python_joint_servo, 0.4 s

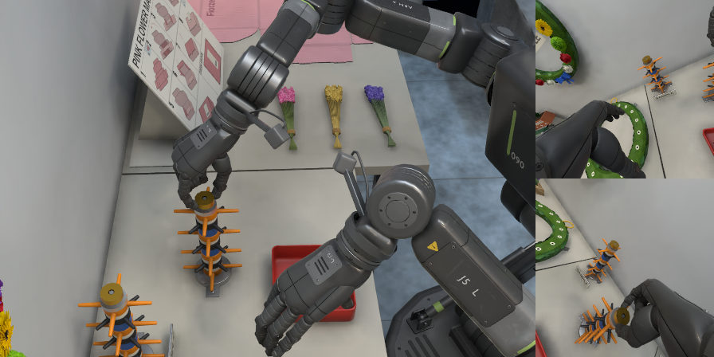R joints 120 30 -97 79 80 -71 48, 649 -135 202, 1 -1 -100, 100 7 1, 13, tips 12 27 124, 17 66 125, 6 44 64, -10 41 57, -22 41 52. L joints 102 31 -61 90 61 -99 49, 600 146 239, 0 0 -100, -100 0 0, 96, tips 15 12 123, 21 -106 124, 4 -106 125, -13 -107 122, -28 -104 102. Torso joints 185. Camera 811 560 973, -25 -65 -72, -93 37 -1
right.servo_j([2.093, 0.525, -1.698, 1.387, 1.388, -1.231, 0.841])
right.gripper.move(0.013)
right.move_thumb(0.012, 0.027, 0.124)
right.move_index(0.017, 0.066, 0.125)
right.move_middle(0.006, 0.044, 0.064)
right.move_ring(-0.010, 0.041, 0.057)
right.move_little(-0.022, 0.041, 0.052)
left.servo_j([1.778, 0.539, -1.059, 1.563, 1.059, -1.721, 0.853])
left.gripper.move(0.096)
left.move_thumb(0.015, 0.012, 0.123)
left.move_index(0.021, -0.106, 0.124)
left.move_middle(0.004, -0.106, 0.125)
left.move_ring(-0.013, -0.107, 0.122)
left.move_little(-0.028, -0.104, 0.102)
torso.move(0.185)

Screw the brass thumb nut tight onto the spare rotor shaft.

right.servo_j([2.110, 0.483, -1.722, 1.377, 1.340, -1.311, 1.029])
right.gripper.move(0.000)
right.move_thumb(0.023, 0.063, 0.108)
right.move_index(0.021, 0.033, 0.110)
right.move_middle(0.006, 0.045, 0.063)
right.move_ring(-0.011, 0.043, 0.056)
right.move_little(-0.022, 0.042, 0.051)
